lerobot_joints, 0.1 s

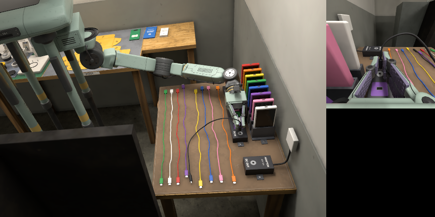R joints -1 62 62 57 57 61 76, 761 -499 843, -25 -94 -22, -97 25 0, 10. Torso joints 617. Base. Camera 403 -1226 1665, 7 75 -66, 97 -22 -15
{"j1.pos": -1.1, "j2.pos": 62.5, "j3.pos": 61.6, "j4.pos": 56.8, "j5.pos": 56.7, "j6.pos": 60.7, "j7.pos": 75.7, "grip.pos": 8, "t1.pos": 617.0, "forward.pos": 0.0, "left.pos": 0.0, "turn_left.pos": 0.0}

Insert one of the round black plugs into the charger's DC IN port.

{"j1.pos": -1.0, "j2.pos": 62.4, "j3.pos": 61.5, "j4.pos": 56.4, "j5.pos": 56.7, "j6.pos": 60.8, "j7.pos": 76.0, "grip.pos": 0, "t1.pos": 617.0, "forward.pos": 0.0, "left.pos": -0.2, "turn_left.pos": 0.0}
